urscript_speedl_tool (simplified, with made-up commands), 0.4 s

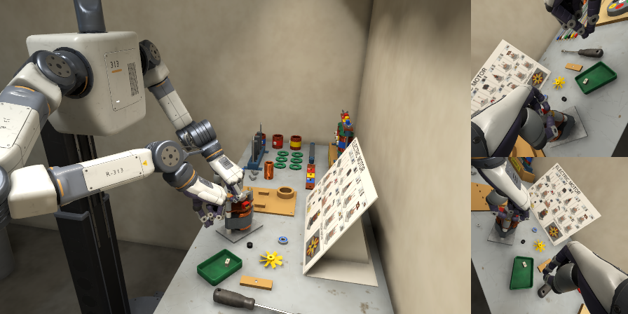R -68 466 680, -2 100 -1, 96 2 29, 0, tips 13 38 123, 19 48 125, 7 44 68, -10 41 61, -21 40 55. L -25 513 863, 4 100 6, -78 -1 62, 4, tips 18 -33 106, 18 -61 108, 6 -42 71, -10 -41 62, -22 -40 56. Base. Camera 644, 0 39 92, 100 1 0

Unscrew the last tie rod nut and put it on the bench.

right: speedl(in_tool([0.000, 0.000, 0.000, 0.00, 0.00, 0.00]), a=5)
right: rq_move(255)
right: set_thumb([0.000, 0.000, 0.000])
right: set_index([0.000, 0.000, 0.000])
right: set_middle([0.000, 0.000, 0.000])
right: set_ring([0.000, 0.000, 0.000])
right: set_little([0.000, 0.000, 0.000])
left: speedl(in_tool([0.007, -0.004, -0.001, 0.14, 0.00, 1.95]), a=5)
left: rq_move(243)
left: set_thumb([0.000, 0.000, 0.000])
left: set_index([0.000, 0.000, 0.000])
left: set_middle([0.000, -0.002, 0.004])
left: set_ring([0.000, 0.000, 0.005])
left: set_little([0.001, -0.001, 0.006])
set_base([0.000, 0.000, 0.000])
